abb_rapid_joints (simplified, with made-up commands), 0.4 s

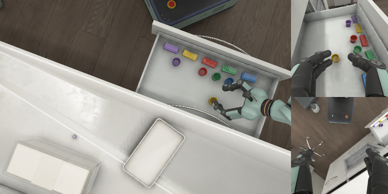R joints -35 31 0 83 -44 93 -77, 531 19 500, 0 0 -100, 0 100 0, 152, tips 0 -92 177, 15 90 178, -15 90 178. L joints 89 50 11 79 3 72 -81, 261 699 76, 45 -47 -76, -77 -64 -6, 48, tips 0 36 176, 15 -34 178, -15 -34 178. Torso joints 528. Camera 571 656 1218, -4 -7 -100, -91 41 1
T_ROB_R: MoveAbsJ [-35.4,31.2,0.2,83.2,-44.5,93.3,-77.1], v10, fine, tool0;
T_ROB_R: g_MoveTo 152.3;
T_ROB_R: Set_thumb [0.0,-91.7,176.7];
T_ROB_R: Set_index [15.2,90.1,178.2];
T_ROB_R: Set_middle [-15.2,90.1,178.2];
T_ROB_L: MoveAbsJ [89.3,49.9,10.6,78.7,2.8,71.9,-80.9], v10, fine, tool0;
T_ROB_L: g_MoveTo 47.5;
T_ROB_L: Set_thumb [0.0,36.4,176.4];
T_ROB_L: Set_index [15.2,-33.7,178.0];
T_ROB_L: Set_middle [-15.2,-33.7,178.0];
Set_torso [527.5];

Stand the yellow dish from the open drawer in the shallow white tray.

T_ROB_L: MoveAbsJ [91.3,52.9,12.9,75.2,4.0,72.0,-85.3], v60, fine, tool0;
T_ROB_L: g_MoveTo 48.0;
T_ROB_L: Set_thumb [0.0,35.6,176.3];
T_ROB_L: Set_index [15.2,-34.2,178.5];
T_ROB_L: Set_middle [-15.2,-34.2,178.5];
